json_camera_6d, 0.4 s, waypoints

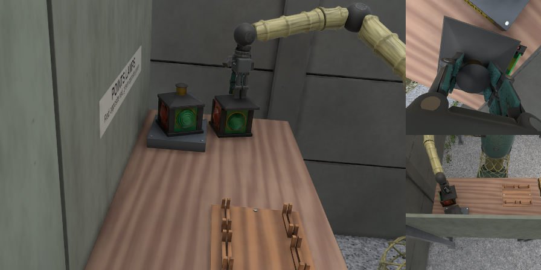R 141 -173 1698, -8 91 41, -26 -42 87, 47. Base. Camera 1572, 8 -91 -41
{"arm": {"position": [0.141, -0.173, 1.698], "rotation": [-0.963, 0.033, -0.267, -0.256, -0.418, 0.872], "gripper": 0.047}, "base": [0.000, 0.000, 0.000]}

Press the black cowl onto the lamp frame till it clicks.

{"arm": {"position": [0.131, -0.182, 1.736], "rotation": [-0.963, 0.032, -0.266, -0.254, -0.421, 0.870], "gripper": 0.037}, "base": [0.000, 0.000, 0.000]}
